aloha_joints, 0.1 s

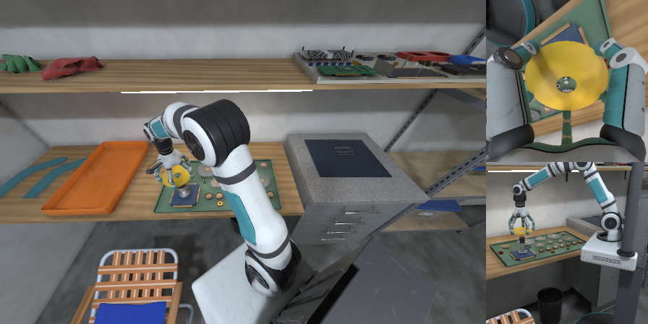R joints -10 23 96 0 60 38, 600 94 190, 0 0 -100, 88 -48 0, 132, tips 0 -75 147, 70 -23 146, 42 58 147, -44 60 147, -70 -23 147. Torso joints 632. Base. Camera 7 139 781, 57 -42 -71, -59 -81 0
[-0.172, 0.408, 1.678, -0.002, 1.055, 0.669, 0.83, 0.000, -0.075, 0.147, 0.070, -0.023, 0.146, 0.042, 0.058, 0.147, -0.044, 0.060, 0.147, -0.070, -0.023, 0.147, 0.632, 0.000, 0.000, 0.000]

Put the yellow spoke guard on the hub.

[-0.172, 0.437, 1.707, 0.001, 1.000, 0.668, 0.74, 0.000, -0.072, 0.147, 0.064, -0.021, 0.147, 0.039, 0.055, 0.148, -0.040, 0.055, 0.148, -0.063, -0.021, 0.147, 0.632, 0.000, 0.000, 0.000]
